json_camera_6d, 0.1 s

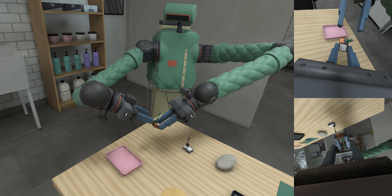R 1 68 658, 79 38 49, -31 -44 84, 40. L 53 99 686, -83 56 -2, -31 -44 84, 24. Camera 499, 6 -89 -44
{"right": {"position": [0.001, 0.068, 0.658], "rotation": [-0.531, 0.817, 0.224, -0.314, -0.436, 0.844], "gripper": 0.040}, "left": {"position": [0.053, 0.099, 0.686], "rotation": [-0.462, -0.705, -0.537, -0.312, -0.438, 0.843], "gripper": 0.024}}

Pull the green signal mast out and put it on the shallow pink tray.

{"right": {"position": [0.009, 0.071, 0.662], "rotation": [-0.529, 0.816, 0.233, -0.314, -0.443, 0.840], "gripper": 0.031}, "left": {"position": [0.053, 0.099, 0.686], "rotation": [-0.462, -0.706, -0.537, -0.312, -0.438, 0.843], "gripper": 0.000}}
